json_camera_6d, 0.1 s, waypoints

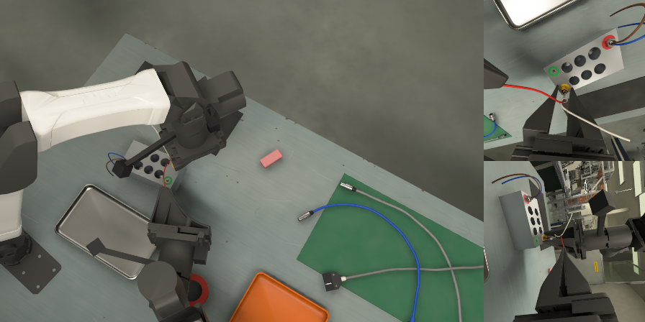R -137 56 883, 12 -89 45, 1 -45 -89, 0. L -125 2 959, 1 34 94, -44 -84 31, 22. Camera 962, 0 -35 -94
{"right": {"position": [-0.137, 0.056, 0.883], "rotation": [-0.992, -0.114, 0.045, 0.011, -0.449, -0.893], "gripper": 0.000}, "left": {"position": [-0.125, 0.002, 0.959], "rotation": [-0.899, 0.415, -0.140, -0.437, -0.842, 0.315], "gripper": 0.022}}

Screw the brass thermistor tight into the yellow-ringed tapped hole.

{"right": {"position": [-0.138, 0.056, 0.882], "rotation": [-0.993, -0.110, 0.039, 0.015, -0.449, -0.893], "gripper": 0.000}, "left": {"position": [-0.127, 0.002, 0.961], "rotation": [-0.581, 0.764, -0.280, -0.814, -0.545, 0.202], "gripper": 0.022}}
